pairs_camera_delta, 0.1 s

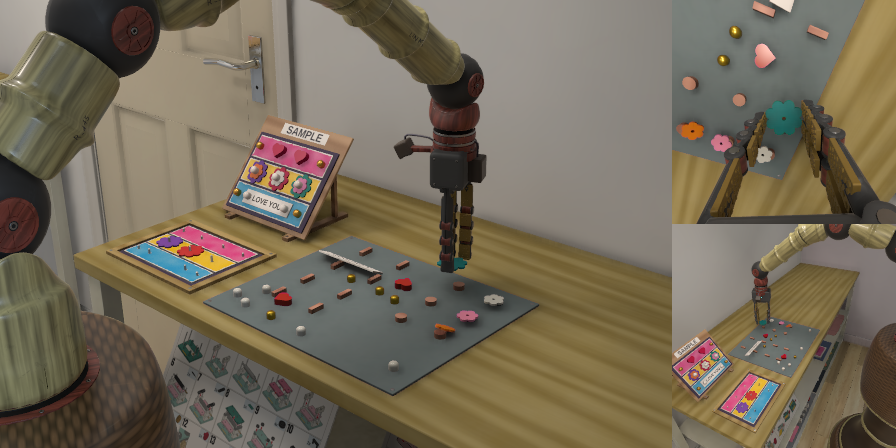R 183 45 1558, 3 92 40, 37 -38 85, 43. Base. Camera 716, -3 -92 -39

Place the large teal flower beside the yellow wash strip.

position x=-47 y=-17 z=+8 rotation rx=-0.1 ry=-0.1 rz=+0.1 grip=-1 | base forward=+0 left=+0 turn_left=+0.0
